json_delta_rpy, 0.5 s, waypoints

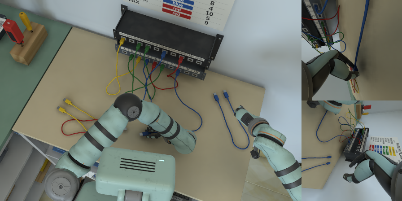R 529 -265 244, 63 -24 -74, 35 94 0, 14, tips 13 21 104, 13 58 105, 5 36 62. L 414 58 24, -36 65 -67, -88 -48 0, 5, tips 13 -26 105, 13 -51 106, 6 -37 62. Base. Camera 20 -52 1219, 41 11 -91, 33 -94 3

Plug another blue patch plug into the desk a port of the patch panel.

{"right": {"position": {"x": -0.5, "y": -0.8, "z": 0.9}, "thumb": {"thumb_x": -0.1, "thumb_y": 0.1, "thumb_z": 0.0}, "index": {"index_x": -0.1, "index_y": 0.0, "index_z": -0.1}, "middle": {"middle_x": 0.0, "middle_y": 0.0, "middle_z": 0.1}}, "left": {"position": {"x": 10.6, "y": 13.3, "z": 82.8}, "rotation": {"roll": -0.4, "pitch": -0.5, "yaw": -23.2}, "grip": 0.00, "thumb": {"thumb_x": 1.2, "thumb_y": -13.0, "thumb_z": -4.5}, "index": {"index_x": 1.9, "index_y": 10.7, "index_z": -4.8}, "middle": {"middle_x": 0.0, "middle_y": -0.1, "middle_z": -5.2}}, "base": {"forward": 0.0, "left": 0.1, "turn_left": 0.0}}
